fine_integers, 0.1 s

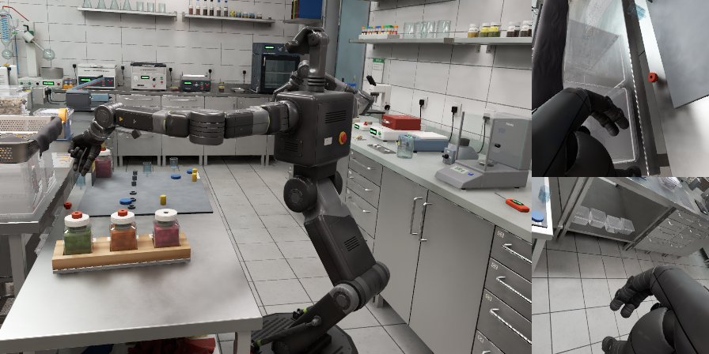R 397 -337 304, 0 0 -100, 97 25 0, 30, tips 15 25 125, 24 69 126, 6 69 125, -10 40 66, -21 39 60. L 388 701 190, 11 39 -91, -96 27 0, 44, tips 15 -17 124, 24 -76 126, 6 -76 126, -10 -40 66, -22 -39 60. Base. Camera -941 1476 585, 59 -76 -26, -78 -62 5
39725,-33654,30377,19267,24788,13,2974,1482,2458,12456,2398,6927,12567,587,6937,12533,-995,3995,6595,-2126,3889,5983,38795,70135,19019,-16798,22255,3600,4397,1474,-1729,12446,2413,-7621,12556,643,-7632,12567,-984,-4003,6600,-2167,-3874,5960,0,0,0

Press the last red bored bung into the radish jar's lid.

39828,-33564,30353,19267,24793,-4,3014,1503,2426,12502,2403,6944,12571,585,6953,12539,-1030,4076,6526,-2097,3892,5987,38872,70220,18936,-16798,22245,3600,4427,1437,-1778,12450,2411,-7632,12556,639,-7638,12564,-989,-4001,6558,-2149,-3876,5966,1593,363,-877
